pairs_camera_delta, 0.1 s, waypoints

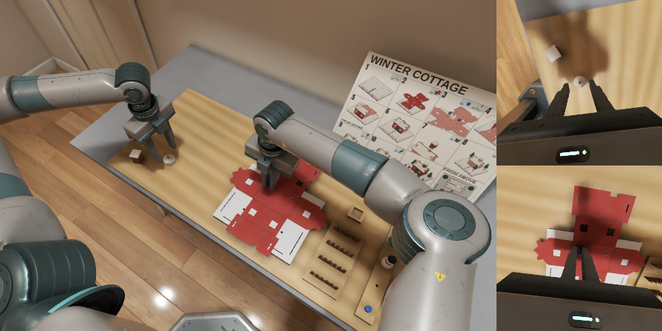R 60 51 814, 2 54 84, 83 45 -31, 12. L -247 -42 856, 3 54 84, 56 -70 43, 50. Base. Camera 759, -2 -54 -84

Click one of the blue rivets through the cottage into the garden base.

R: position x=+0 y=+6 z=+8 rotation rx=+0.0 ry=+0.5 rz=+0.3 grip=-9 | L: position x=+0 y=+0 z=+0 rotation rx=-0.4 ry=-0.3 rz=-0.4 | base forward=+0 left=+0 turn_left=+0.0
